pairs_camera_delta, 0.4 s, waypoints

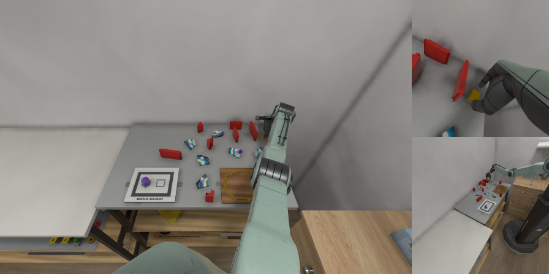R 335 -29 986, 0 71 70, 22 -69 69, 24, tips 19 26 149, 20 87 150, 8 52 90, -14 48 80. Base. Head 56 45. Camera 728, 0 -71 -71

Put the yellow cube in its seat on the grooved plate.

position x=+0 y=+16 z=+17 rotation rx=+0.1 ry=-0.2 rz=-0.3 grip=-10 thumb thumb_x=+1 thumb_y=+6 thumb_z=+0 index index_x=+1 index_y=-9 index_z=+0 middle middle_x=+0 middle_y=+0 middle_z=+0 ring ring_x=+0 ring_y=+0 ring_z=-1 | base forward=+0 left=+0 turn_left=+0.0
